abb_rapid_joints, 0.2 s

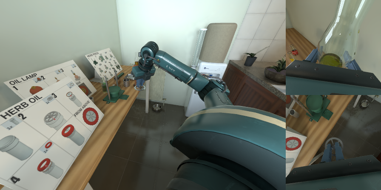R joints 57 71 -33 103 -111 97 35, 488 -439 215, 41 -10 -91, -24 -97 0, 13. L joints 130 59 -121 102 -142 101 93, 523 498 365, 41 86 -31, 90 -43 -1, 73. Torso joints 343. Base. Head -45 33. Camera 91 -63 491, 59 -60 -54, -71 -70 0
T_ROB_R: MoveAbsJ [56.6,70.7,-32.8,103.2,-110.9,96.9,35.2], vmax, fine, tool0;
T_ROB_R: g_MoveTo 12.7;
T_ROB_L: MoveAbsJ [130.2,59.3,-121.4,102.3,-141.8,101.5,93.2], vmax, fine, tool0;
T_ROB_L: g_MoveTo 73.0;
Set_torso [342.6];
Set_base [0.0,0.0,0.0];
Set_head [-45.3,32.7];

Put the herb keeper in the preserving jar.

T_ROB_R: MoveAbsJ [56.4,70.9,-32.7,103.1,-110.7,96.7,35.1], vmax, fine, tool0;
T_ROB_R: g_MoveTo 8.4;
T_ROB_L: MoveAbsJ [130.3,59.2,-121.4,102.3,-141.7,101.7,93.1], vmax, fine, tool0;
T_ROB_L: g_MoveTo 63.1;
Set_base [-6.4,10.2,0.0];
Set_head [-45.2,32.6];
